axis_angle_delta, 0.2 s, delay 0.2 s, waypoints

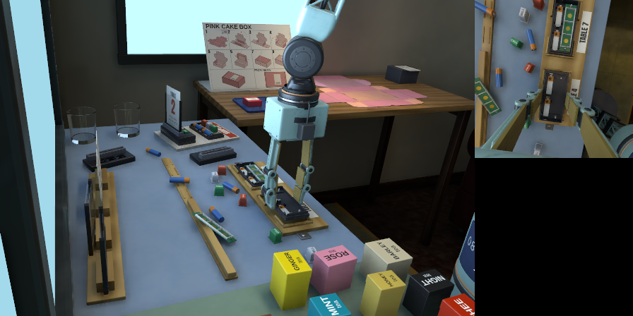R 580 -123 913, 0 0 -100, -95 -32 0, 62. Base. Camera 771 754 1402, -7 -91 -41, -100 5 7

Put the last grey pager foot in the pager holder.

position: 0.0 0.0 -1.2; rotation: -0.35 0.19 0.92 0.3; gripper: 6.0
base: 0.0 0.1 0.0
